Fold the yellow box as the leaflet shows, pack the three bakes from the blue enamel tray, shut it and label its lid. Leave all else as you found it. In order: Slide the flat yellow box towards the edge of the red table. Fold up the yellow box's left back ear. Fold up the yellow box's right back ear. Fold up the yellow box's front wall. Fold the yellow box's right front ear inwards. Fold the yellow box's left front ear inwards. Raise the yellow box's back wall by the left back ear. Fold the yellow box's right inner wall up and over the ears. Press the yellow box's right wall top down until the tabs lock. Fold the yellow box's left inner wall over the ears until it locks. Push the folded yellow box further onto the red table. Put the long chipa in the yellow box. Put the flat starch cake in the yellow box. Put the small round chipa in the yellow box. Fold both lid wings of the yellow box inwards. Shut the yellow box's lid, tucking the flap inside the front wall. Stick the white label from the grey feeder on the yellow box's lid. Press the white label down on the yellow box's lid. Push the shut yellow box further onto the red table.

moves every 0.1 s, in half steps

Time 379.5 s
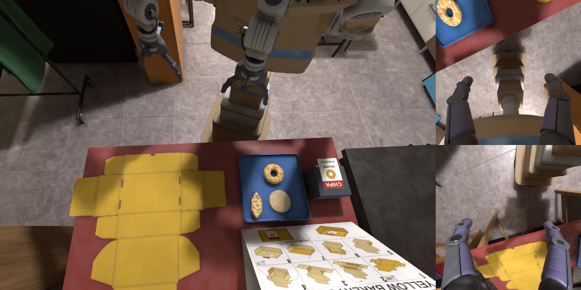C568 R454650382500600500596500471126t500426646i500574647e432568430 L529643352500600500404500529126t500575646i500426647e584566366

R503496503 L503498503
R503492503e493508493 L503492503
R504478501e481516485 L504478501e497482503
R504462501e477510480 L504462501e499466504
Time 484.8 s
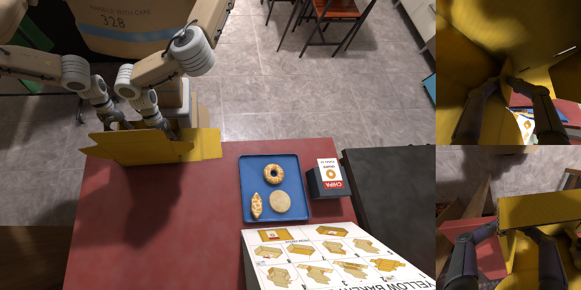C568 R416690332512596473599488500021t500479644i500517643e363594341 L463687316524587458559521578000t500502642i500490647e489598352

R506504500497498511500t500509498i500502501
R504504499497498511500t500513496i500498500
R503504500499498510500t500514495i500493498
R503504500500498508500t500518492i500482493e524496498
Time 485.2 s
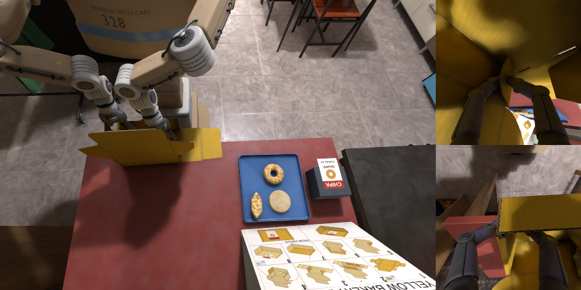C568 R415691332505596472600496502021t500482644i500520644e369594341 L463687316524587458559521578000t500502642i500490647e489598352

R503504500499498507500t500518493i500481493
R500504500499498507500t500522491i500476490
R500502500499498507500t500523491i500475491
R500502500500498506500t500523490i500474489
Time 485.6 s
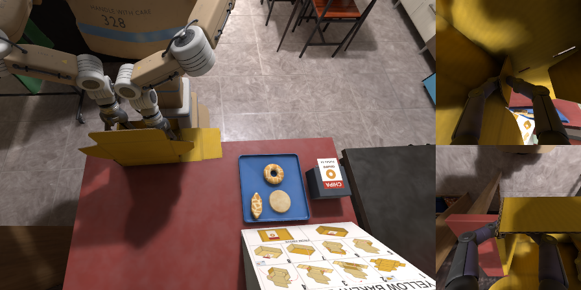C568 R415691332500596471600501504019t500484644i500519643e373593341 L463687316524588458559521577000t500502642i500490647e489598352

R500502500500498506500
R499504499500496506500
R499504499500496506500
R496504499499498507500
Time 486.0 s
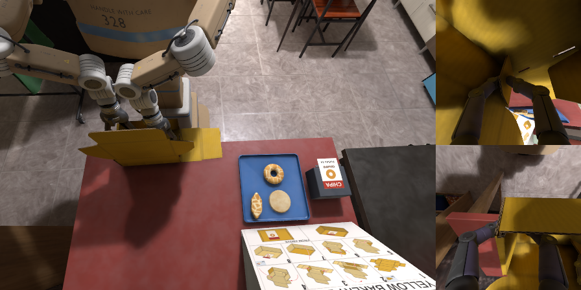C568 R415691332498596471600504507019t500484644i500519643e374592341 L463687316523588458559521577000t500502642i500490647e489598352

R496504499499498507500
R496504499500498506500
hold
hold
hold
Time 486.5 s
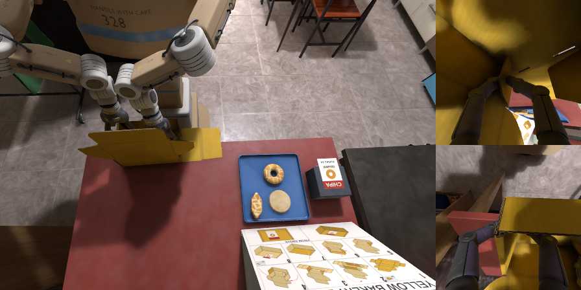C568 R415691332497596471600505507019t500484644i500520643e376592341 L463687316523588458559521577000t500502642i500490647e489598352

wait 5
R499498501500500500500
hold
hold
hold
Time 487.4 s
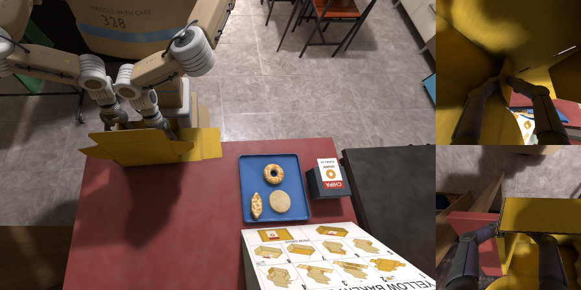C568 R414691332498596471600504507018t500485644i500519643e375592341 L462687316523588458559521577000t500502642i500490647e489598352

R500498503500500500500
hold
hold
hold
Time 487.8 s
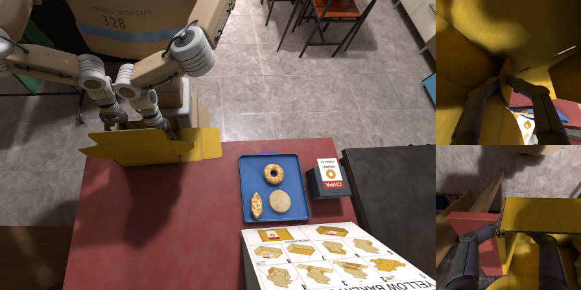C568 R414691332499596471600504507018t500485644i500519643e374592341 L462687316523588458559521578000t500502642i500490647e489598352

hold
Rt500512495i500485496
Rt500501500i500498500
Rt500498500i500502500
Rt500498500i500502500
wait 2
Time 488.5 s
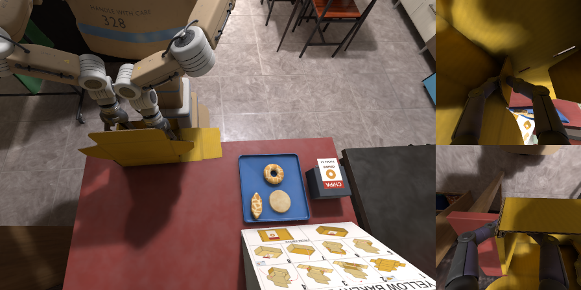C568 R415691332498596471600504507024t500482645i500522644e375592341 L463687316523588458559521578000t500502642i500490647e489598352

Rt500505499i500493500
Rt500514495i500479494
Rt500522490i500468486
hold
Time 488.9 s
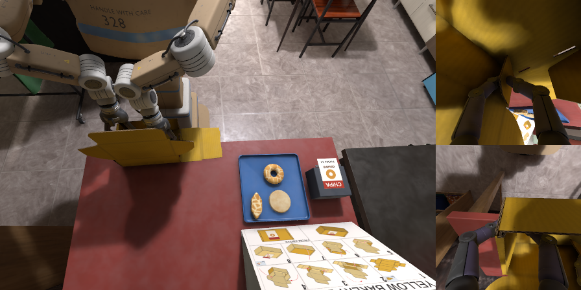C568 R415691332498596471600504507018t500484644i500519644e375592341 L462687316523588458559521578000t500502642i500490647e489598352

Rt500523489i500469485
Rt500523489i500471486
Rt500522489i500475487
Rt500521490i500480491
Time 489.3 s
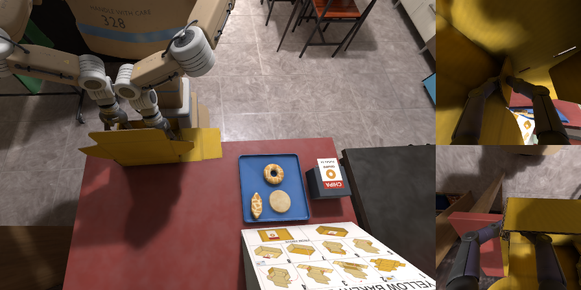C568 R414691332498596471600504507003t500489643i500509641e375592341 L462687316524588458559521578000t500502642i500490647e489598352

Ri500480490
hold
Rt500521489i500479489
Rt500516493i500485493 L500504506501506501500t500487493i500531482
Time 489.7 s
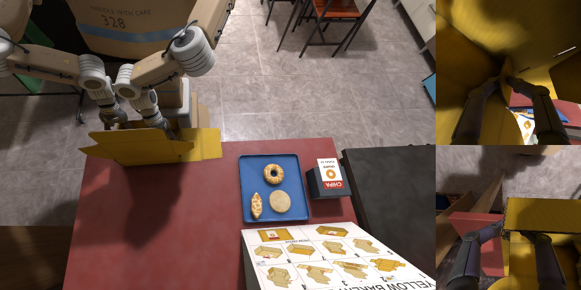C568 R414691332498596471600505507003t500489644i500509642e375592341 L462687316524588458559521578000t500502642i500490647e489598352

R506500500500498503500t500512495i500490496 L503504508501516501500t500491496i500525487
R503502500499498504500t500509496i500494498 L507504513501528501500t500493497i500522489
R503504500t500507497i500497499 L513502515501542501500t500495498i500519491
Rt500506498i500498500 L516502518501550501500t500497499i500511496
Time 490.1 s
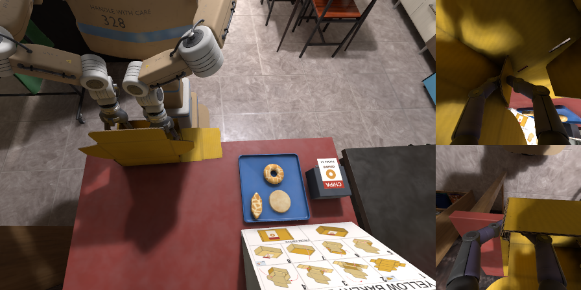C568 R414691332496596471599507508004t500489644i500510643e376592342 L464687318515588454573521565000t500503643i500490647e496596350

Rt500505498i500499500 L517502517501552501500t500499500i500501500
Rt500504499i500500501 L517502514501546501500t500501500i500498500
L517500511500538500500t500503499i500497499
Rt500506499i500498500 L514498508500532500500t500500499i500501499e551490500
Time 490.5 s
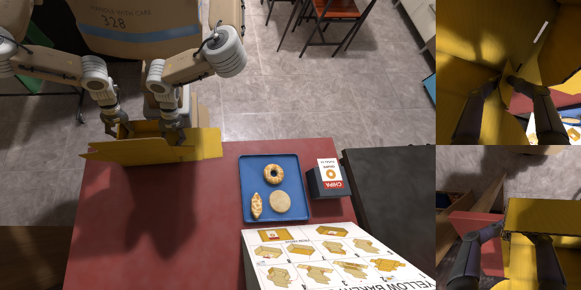C568 R414692331496596471599507508006t500490644i500512644e376593341 L467687320499588452590521538001t500505643i500488648e510594349

Rt500505499i500496499 L513496507500532500500t500501500i500499500e550486504
L513498507500532500500t500509502i500493500
Ri500495499 L513498507500530500500t500514503
L511488508501524501500t500513502i500493499
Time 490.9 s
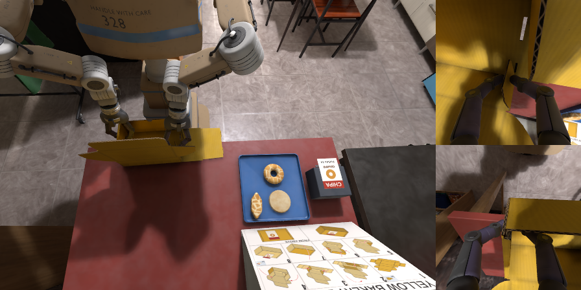C568 R414692332496596471599506508006t500491645i500513645e376593342 L469687321489588453596521517013t500513644i500483647e520592350

L509466508t500506501i500497499
L506450508500504500500t500504501i500497500
L503444508i500498500
L483444506503502511500t500500501i500500501
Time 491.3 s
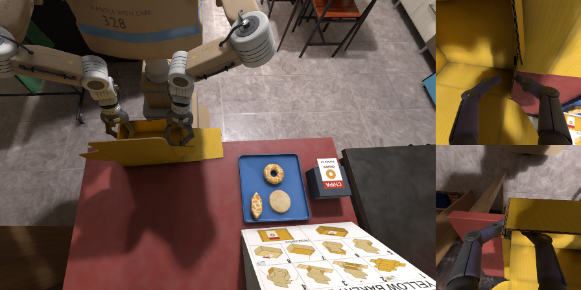C568 R414692332496596471599506508006t500490645i500513645e376593342 L471680323486588454597521511024t500520646i500480647e525585352

L446442500509506531500i500501500e544480515
L418440495512510548500t500498499i500504499e554502517
L407440492512512554500t500499500i500502500e552520515
L407448489510512552500t500498499i500504499e538536510
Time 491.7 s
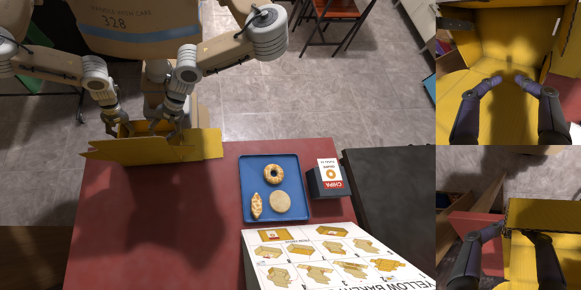C568 R414692332496596471599506508006t500491645i500513645e376593342 L455667322458583462588548508021t500519646i500482646e534584355

L411466485509512545500t500495499i500507498e516546501
Re499502499 L416486482507510538500t500499500i500502500e493552493
Re499502499 L415502481506508531500t500497499i500505498e473554487
Ri500494498 L418512481504506527500t500501501i500499501e465556488
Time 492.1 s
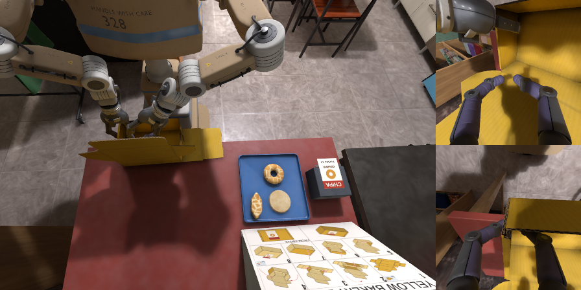C568 R414692332496596471599506508006t500491645i500513645e376593341 L439663319437571470573568506014t500517645i500485646e532593353

L416516479504506527500t500497500i500504499e453556488
L419518479503504525500t500497501i500501501e452560492
L426518481503504523500t500498500i500503500e449558495
L439520485504504518500t500499500i500500501
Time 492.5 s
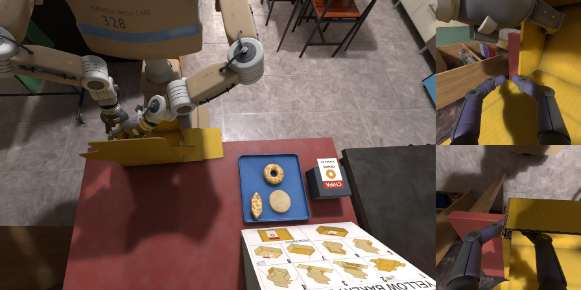C568 R414692332496596471599506508005t500491645i500513645e376593342 L420666314423559476559580506009t500514646i500488646e522604351

L466528495501502510500t500498499i500503499
L490526501t500499501i500499501
L500514503499498501500t500500501
hold
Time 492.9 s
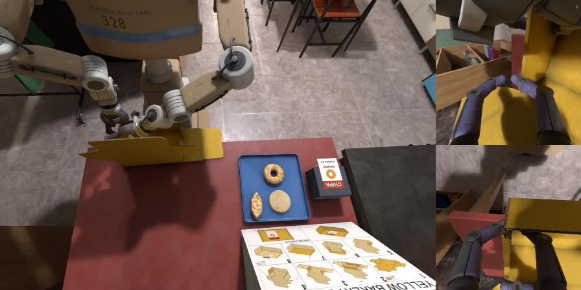C568 R414692332496596471599506508005t500491645i500513645e376593342 L416671313420555477556583506008t500513646i500488646e519610352

hold
hold
L500500503
L500502503
L500506503
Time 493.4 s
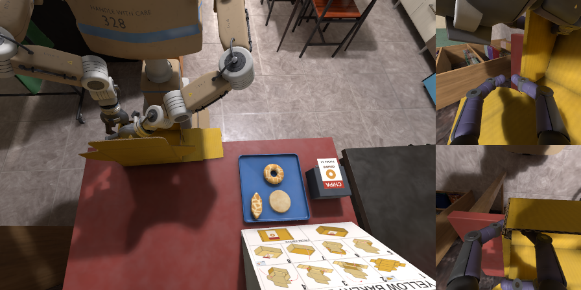C568 R414692332496596471599506508005t500491645i500513645e376593342 L416671313420555477555583506009t500513646i500488647e519610352

L500506503
L500506503
L500506503
L500508503t500501500
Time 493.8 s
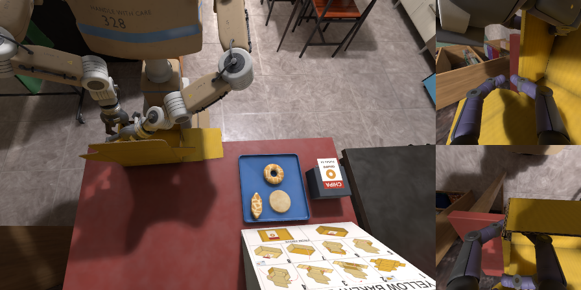C568 R414692331496596471599506508005t500491645i500513645e376593342 L416673313420555476555583506007t500511646i500488647e518612352

L500508503
Rt500503499i500493497 L499508504t500504501
L499510504
L499512504t500507503
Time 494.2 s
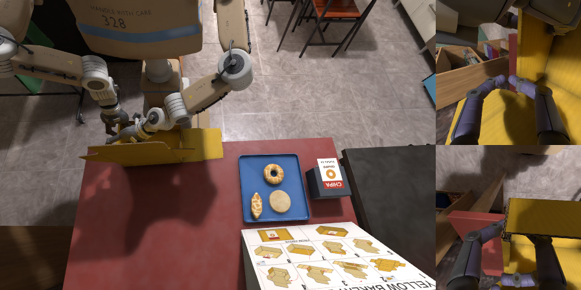C568 R414692331496596471599506508005t500490645i500512645e376593342 L416674313420555476555583506003t500508644i500488647e518613352

L499514504t500509503
L499512504t500511504
Lt500514505
Lt500516506
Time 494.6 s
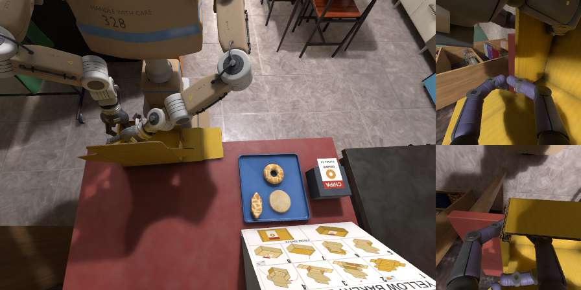C568 R414692331496596471599506508005t500490645i500512644e376593342 L416675313420555476555583506001t500505642i500488647e518613352

Lt500518507
Lt500519507
Lt500521507
Lt500522507
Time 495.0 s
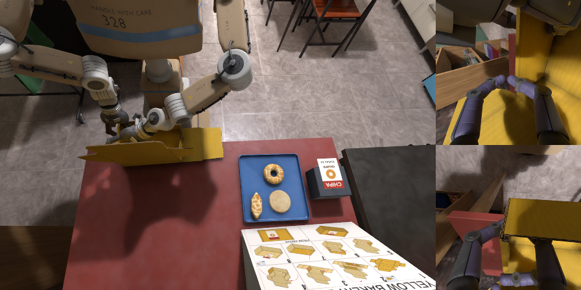C568 R414692332496596471599506508005t500490645i500512644e376593342 L416675313420555476555583506002t500506643i500488647e518613352

Rt500510496i500486494 L501510504t500523507
Rt500517492i500476487 L501502504t500524507
Rt500522488i500469481 L500492503t500524506
L499482504t500523505
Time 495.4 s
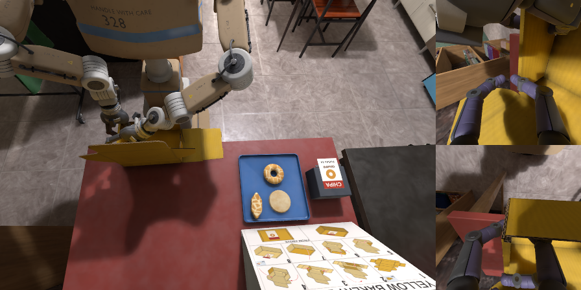C568 R414692332496596471599506508003t500492645i500512644e376593342 L416673313420555476555583506009t500514646i500488647e518612352

Ri500469481 L500472503
L503464503e503474494
L503462503t500507501e504472496
L500468503t500492499e503480497
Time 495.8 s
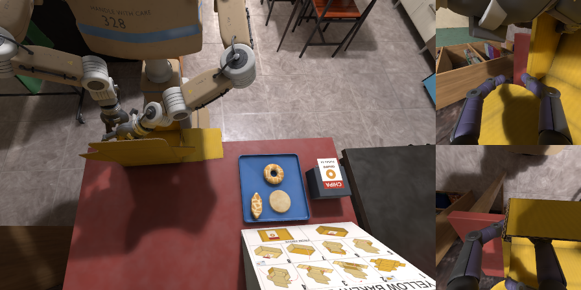C568 R414692332496596471599506508003t500492644i500512644e376593342 L416667313420555476556583506027t500532650i500488647e520607351

L499480504t500484497e501488499
Lt500484497
Lt500490497
hold
